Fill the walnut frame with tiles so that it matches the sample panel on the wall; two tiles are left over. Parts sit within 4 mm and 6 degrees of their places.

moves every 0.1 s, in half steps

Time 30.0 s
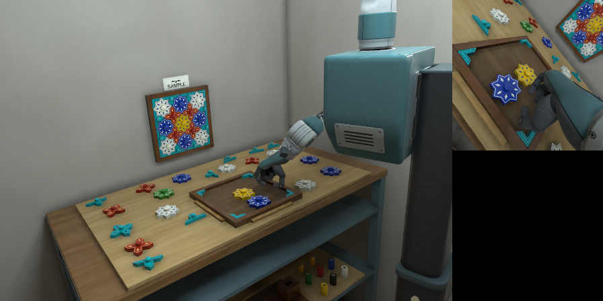C519 R528630516497600500414497550016t517525607i517569608m506543571r490541562l478540556e618560552

R580498551499518497500r500500502e594464492
R581500549501518498500m500500501r500500502e593464485
R580500551501518498500m500500501l501500501
R580502551501518498500
R575508549501518498500
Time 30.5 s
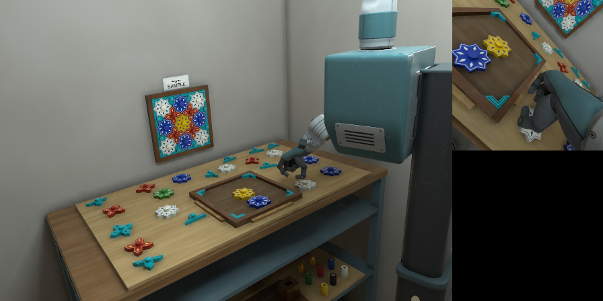C519 R552630532499600500424499565016t517525607i517569608m506543574r490540566l479540558e643550547

R567516541501516498500l500499501
R548524531501514498500
R528530516501512498500
R511520505500508500500
hold
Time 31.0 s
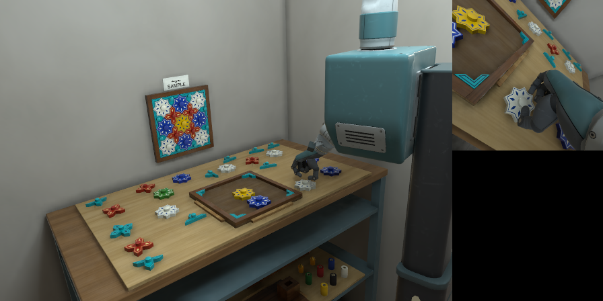C519 R564636540500600500433500574016t517525607i517569608m506543574r490540566l478539559e651547544

hold
hold
hold
R499514497501500498500
R497528497t500503500i500497500
R499528497t500502499i501497499r500500499
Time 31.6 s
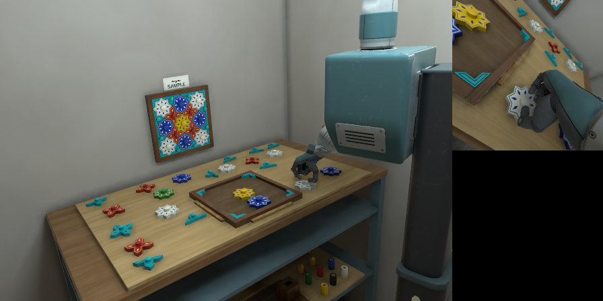C519 R564638540500600500433500574016t517525607i517569608m506543574r490540566l478539559e649549544

R502518496t500501500
R502508496t500501499i500498499
Rt500504499i500496499m500500497r500500498l501501498
Rt500499500i500500501m500501500r500500501l501500500
R499500497t500502500i500498500m500500499r500500499
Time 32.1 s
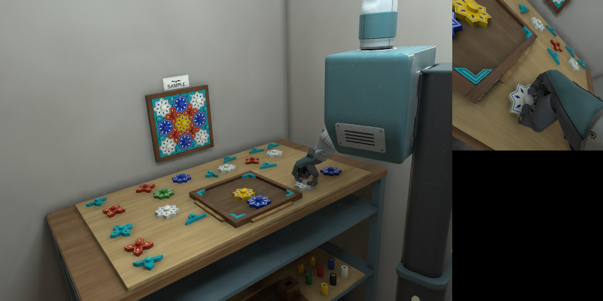C519 R564641540500600500433500574011t517529606i518564607m506543573r490540565l479539558e649550544

Rt501505498i501495498m500500497r500500497l500500498
R499498497t501507498i501493498r500500497
R499486497m500500497r500500497l501500497
R499472497m500500497r500500497l501501498
R498464495500502500500t500506498i501494498m500500497l501501498
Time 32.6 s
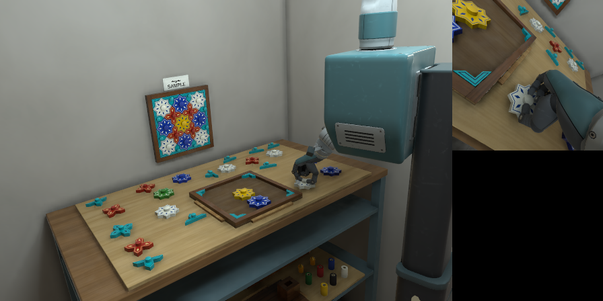C519 R563640540500600500433500574008t518530606i518563607m506543569r490540562l479539556e649549544

R491462490500506500500t500507498m500500497r500500497l500500498
R477462482500510500500t500507497i501493497m500500497l500500498e483498510
R461464473500512500500t500508497m500500497r500501497l500500498e459508520
R446474462500514500500i502492497m500501498l500501498
R436484456501516498500m500501498
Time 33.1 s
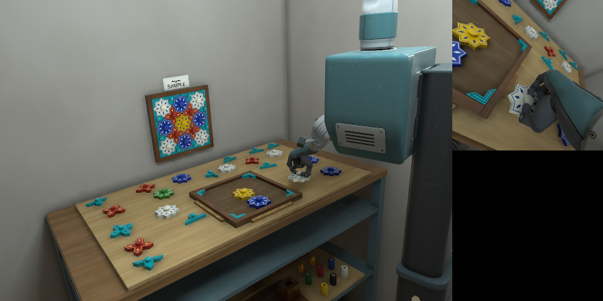C519 R556630535500600500440500580008t517531606i518563608m506544564r490541557l479540552e641551548

R430492451501516498500
R430498451500516500500i501492496m500501499r499501499l500501499
R437504454500514500500
R448508463502514501500e416534499
R464510472502514501500r500502499e439526496
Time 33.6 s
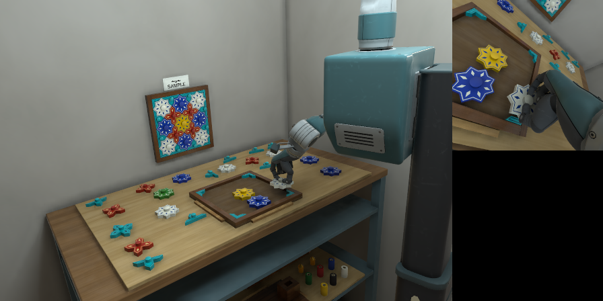C519 R538630523500600500452500588009t517531607i518563608m506545562r490542556l478542551e615564551

R477512482500512500500
R491508490
hold
R499498497
hold
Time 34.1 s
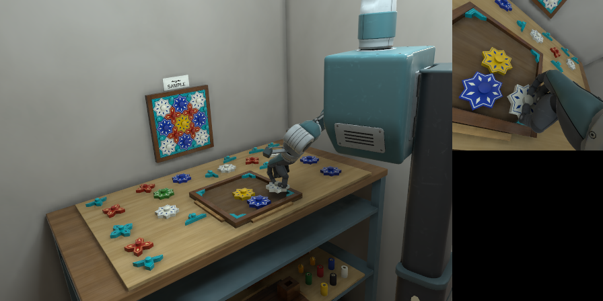C519 R535632521500600500457500590009t517531607i518563608m506545562r490543555l478542551e610567550

R499500497
R499504497504504502500
R499510497506508502500
R499512497504508502500
R500512496
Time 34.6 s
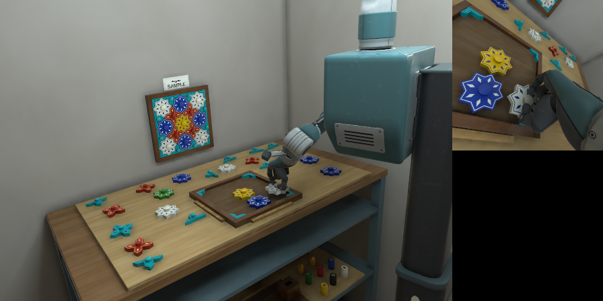C519 R535633521499600502461497592009t517531607i518563608m506545562r490543555l478542551e608569549

R500512496
R499514497
R501514498
R501514498
R501512498
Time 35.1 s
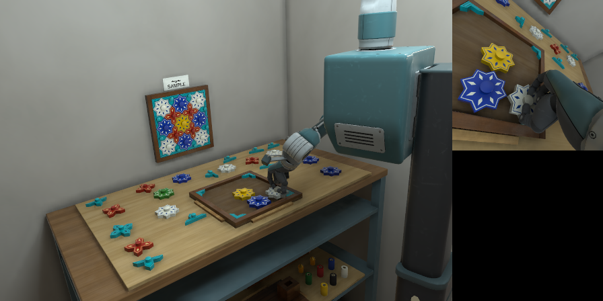C519 R535637521499600502461497592009t517531607i518563608m506545562r490543555l478542551e608571548

R501510498t502508497
hold
hold
Rt501506498i501494497
R500498496t500502499i500498499
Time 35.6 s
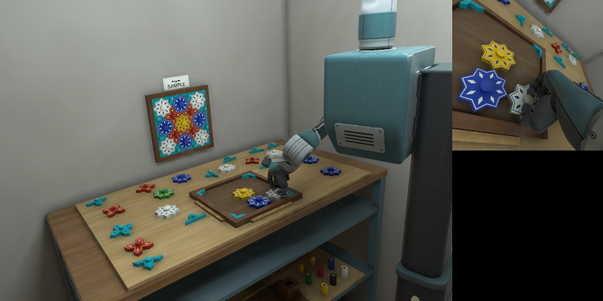C519 R535639521499600502461497592009t518530607i518563608m506545562r490543555l478542551e608572548

Rt500499500i500501500
R499496497t500498500i500501500
R501482498t500498500i500502500
R503468499t500497500i500502500e501482509
R506464507i499503500m500499502r500499501l500499501
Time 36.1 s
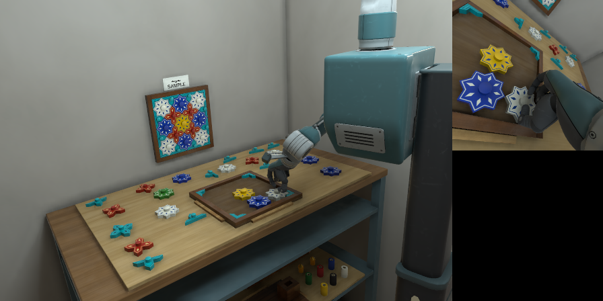C519 R535634521499600502461497592014t518527607i518566608m506545562r490543555l478542551e608570549

R511466520500504500500m500499506r500499502
R526472541500506500500t499498500i499503500r500498506l501498505
R539480562500508500500m500500506r500499504l501499504
R548490577500510500500m500500506r500497504e578454507
R551494586500510500500m500499505r500498504l500500502e580450501
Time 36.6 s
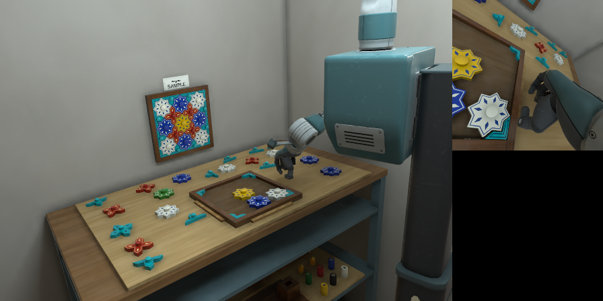C519 R543629535499600502467498594017t517525607i517569608m506544571r490540561l479540555e622561551

R552498589500510500500e580454495
R553498590500510500500l500500502e576458489
R553498590500510500500r500501501l500500502e569462486
R553498590500510500500r500501501e561464484
R553498590500510500500r500501501l500500501
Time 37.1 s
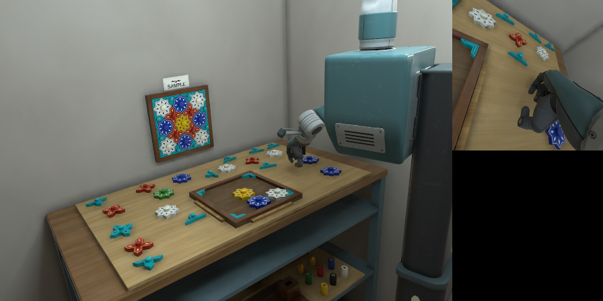C519 R559629563499600501477499597017t517525607i517569608m506543574r490540565l478540558e641550548

R553498590500510500500r500500501l501500501
R553498590500510500500r500500501
R553498590500510500500
R553498590500510500500
R552500587500512500500
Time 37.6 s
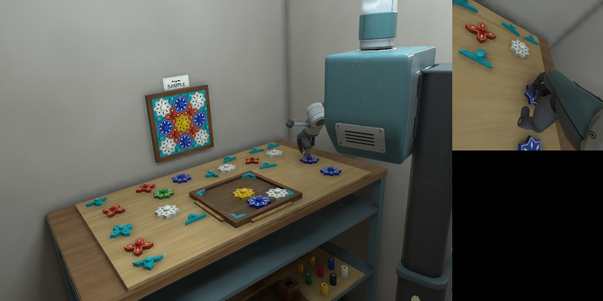C519 R574629588500600500486500599017t517525607i517569608m506543574r490540566l479540559e650544544

R550508582500512500500
R545516573500510500500
R531526550500508500500
R517532527500506500500
R507520509503504499500
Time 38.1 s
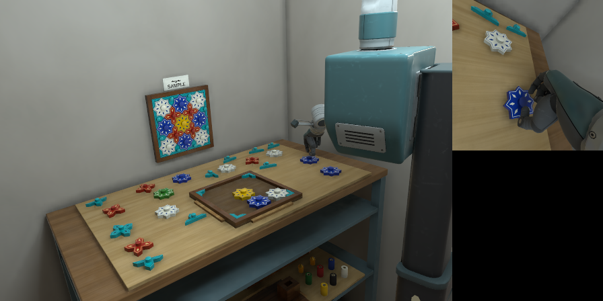C519 R582635603500600499494501600017t517525607i517569608m506543574r490540566l479540559e650545545

hold
R500498496
hold
R499502497
R500514496e491500505
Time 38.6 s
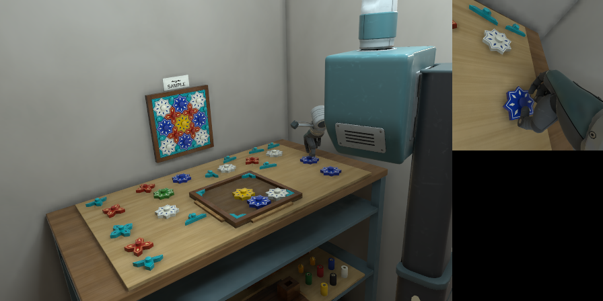C519 R582636603500600500494500600017t517525607i517569608m506543574r490540566l479540559e650546545

R499526493t500503500i500497500
R500524496500500500500t500502499i500497499
R502518496t501505498i501495498m500500498r500501498l500500499
R500508496t500499500i500499500m500500501r500501500l500499500
Rt500501499i500497499m500501500r500500499
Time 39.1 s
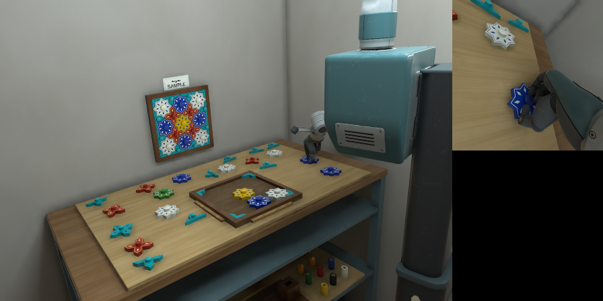C519 R582641603500600500494500600012t517528606i518565607m506543573r490541565l479539559e647547546

Rt501504499i501495499m500500498r500500497l500500498
Rt501505499m500500497l501500497
Rt501505499i501495498m500500497r500500497
R501498498m500500497r500500497l501501498
R501486498t500507498i501493498m500500497l500500498
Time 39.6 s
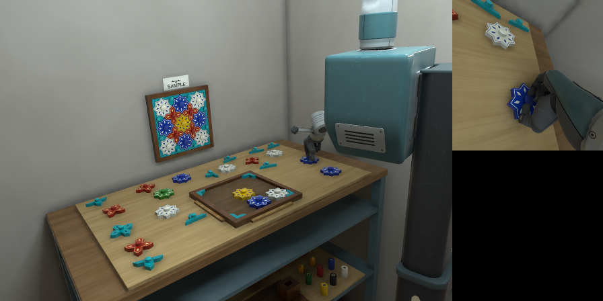C519 R582641602500600500494500600009t518530606i518563607m506543569r490541561l479540555e647547546

R499472497m500500497r500500497l500500498
R496462494500496500500i501492497m500500497l500500498
R493458491500492500500t500507497m500500497r500501497l500501498
R481456477500486500500t501507497m500500497l500501498
R465456459500482500500
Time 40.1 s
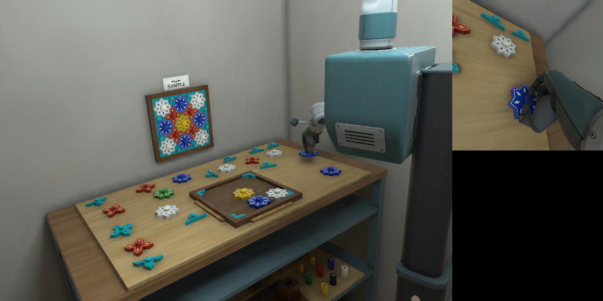C519 R579631599500600500486500599008t518530606i518563608m506544564r491541557l479540552e651544544

R447466441500480500500m500501498r499501499l500501499
R433480426500478500500
R427492421500478500500
R427496420500478500500t500507497m500501500r500501499l500501499e470508515
R427498420498478499500
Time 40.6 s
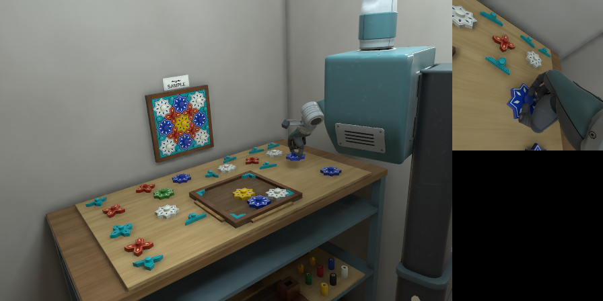C519 R561627580500600500466500594009t518530606i518563608m506545563r490542556l478542551e647545546

R427498420500480500500
R427500420499480502500
R427498420499478502500
R429498420500478500500
R429500420500478500500e440522514
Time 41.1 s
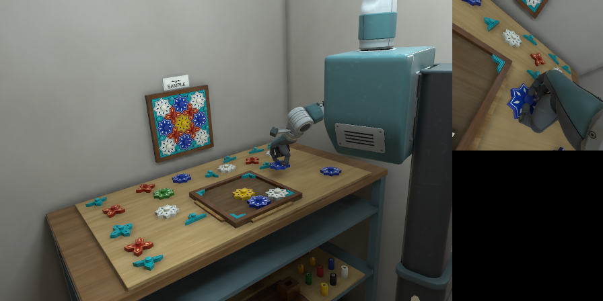C519 R543627561500600500450500587009t518531606i518563608m506545563r490543556l478542551e634551551

R427500421500478500500e434520513
R429500422500480500500e433522511
R437504428500480500500e439520507
R448510439499478502500
R463514459499480502500
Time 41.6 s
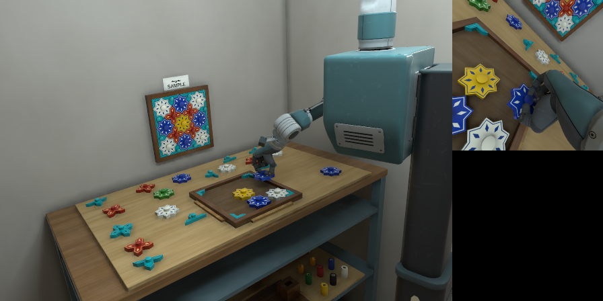C519 R524629541500600500433500574009t518531606i518563608m506545563r490543556l478542551e617557553

R480518476500486500500
R492512488500492500500
hold
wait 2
R499498497
R499502497
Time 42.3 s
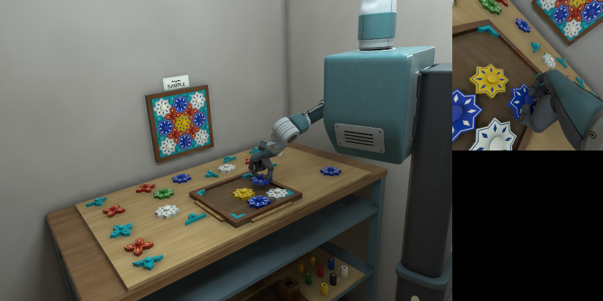C519 R523631539500600500429500570009t518531606i518563608m506545563r490543556l478542551e615559553

R500506496499498502500
R500510496498498504500
R501512498
R501512498
R499512497
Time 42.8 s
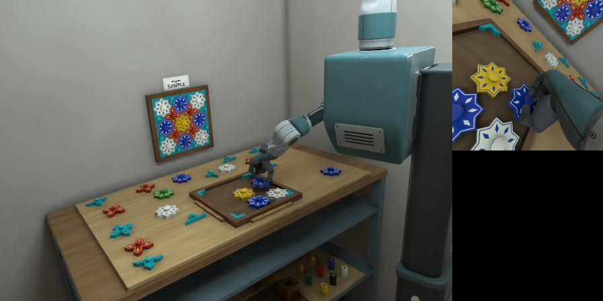C519 R523634539498600499428499570009t518531606i518563608m506545563r490543556l478542551e615560552

R500514496
R502514496
R502512496
R500510496
R500508496
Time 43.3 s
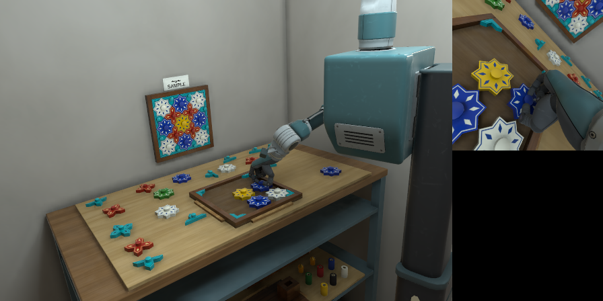C519 R523638539498600499428499570009t518531606i518563608m506545563r490543556l478542551e615562552

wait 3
Rt500504498i501496498
Rt500499500i500499500
R501496498i500501500
R501494498t500498500i500502500
R499482497t500498500i500502500
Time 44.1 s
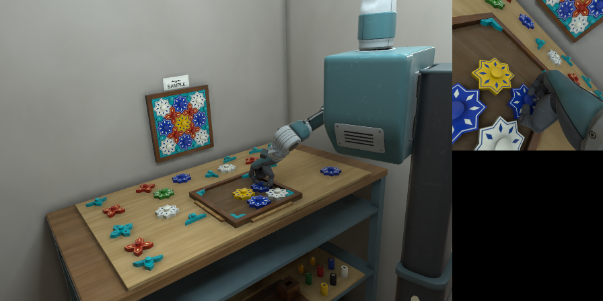C519 R523638539498600499428499570011t518529607i518564608m506545563r490543556l478542551e615562551

R501468498t500497500i500503499
R501464509m500499503r500499502l500499502
R499466523t500501500i499500500m500498507r500499504l500499503
R498474545t500501500i500499501m500498508r500497505l501498506e512470507
R496484566m500500506r500499506l501499504
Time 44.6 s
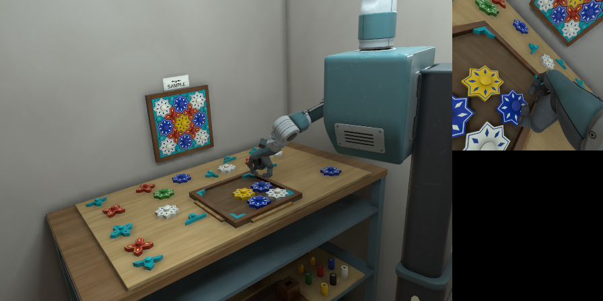C519 R522630544498600499428499570013t518527607i517566608m506543569r490541560l478540554e617557553

R496490581m500500504l500500503
R497494590501502498500r500501503l500500502
R497498594m500500502r500500502
R495498594r500500502l500500501
R495498594l500500501e491484505
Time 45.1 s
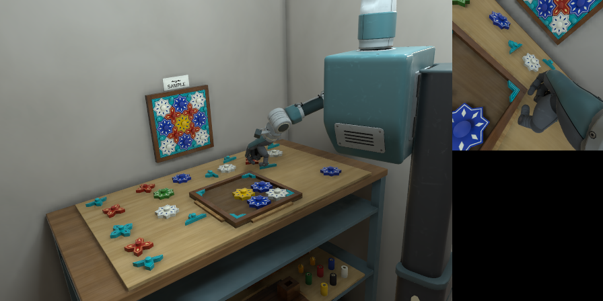C519 R522629569499600499429500570013t518528607i518566608m506543574r490540565l478540558e619553554

R495498594r500500501
R495498594
R495500594l501499501
R495500594500502500500
R496502592
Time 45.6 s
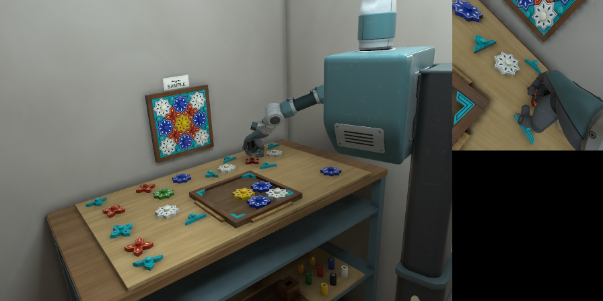C519 R520629593500600499429500571013t518527607i518566608m506543574r490540566l479539559e613551555

R497506585
R497516575
R498526551
R499528528e464518493
R501518509
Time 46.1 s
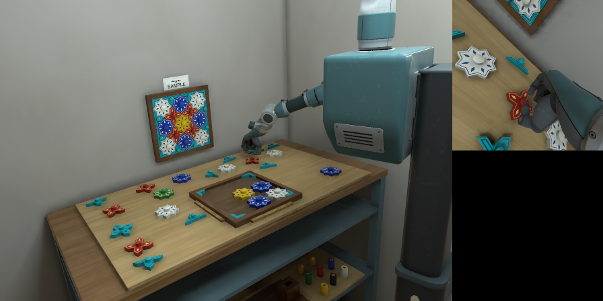C519 R519634614500600499430500571013t518527607i518566608m506543574r490540566l479539560e602555554

hold
hold
hold
hold
hold
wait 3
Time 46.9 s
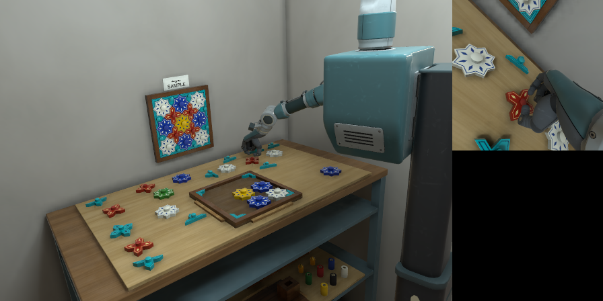C519 R520635614500600500430500571013t518527607i518566608m506543574r490540566l479539560e601555554

R500510494
R499522491t500503500i500497500
R499524491t500502499i500498499
R500516496t500505498i500496498m500500498r500500498l500500498
R502508496t500499500i500499500m499500500r500499500l501500500
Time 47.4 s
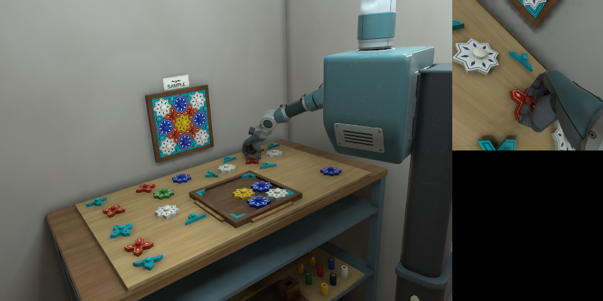C519 R519640614500600500430500571009t518530606i518563607m506543574r490540566l479539559e600557553

Rt500501500i500497500m500500499r500500499l500500499
Rt500503499i501495499m500500497r500501498l500501498
Rt500506498i501493498r500500497l500500497
R502498496t501506498i501494498m500500497r500500497l501500497
R502496496t501506498i501494498m500500497r500500497l501501498
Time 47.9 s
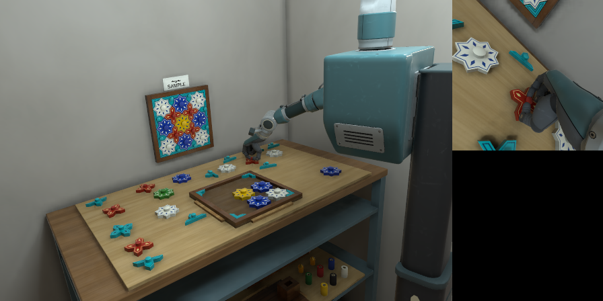C519 R519640614500600500430500571005t518532605i518560607m506543570r490540563l479539556e600558553

R502484496m500500497r500500497l501501498
R500470496501498498500t500506498i501493497m500500497r500500497l500500498
R499462491500494500500t500507498m500500497l500500498
R500460485500488500500m500500497r500501497l500500498
R500458470500476500500
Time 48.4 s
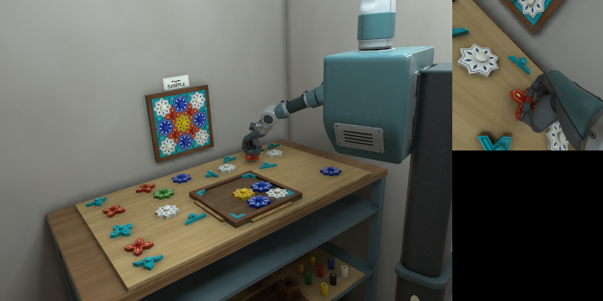C519 R519635613500600500428500569004t518533606i518560608m506543565r491540559l479540553e603554554

R500460452500468500500m500501498l500501499
R503470432500464500500r499501499e537484505
R502480418500464500500e538486503
R500488413499464502500e532494501
R499496410497464501500m500501500r500501499l500501499e527500498
